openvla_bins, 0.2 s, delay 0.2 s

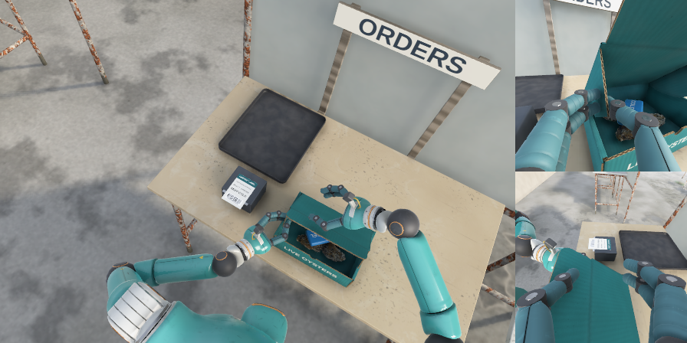R 175 93 1049, -70 -13 70, 50 -78 36, 63, tips 0 -41 146, 12 39 146, -12 39 146. L 85 152 1179, 76 -47 44, 63 69 -36, 0, tips 0 9 145, 12 -8 146, -12 -7 147. Base. Camera 2031, 5 -50 -86

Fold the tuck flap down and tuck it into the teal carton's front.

125 134 129 128 128 128 128 128 128 128 128 128 128 128 128 128 128 128 128 128 128 128 0 128 124 126 128 130 127 128 131 126 128 128 128
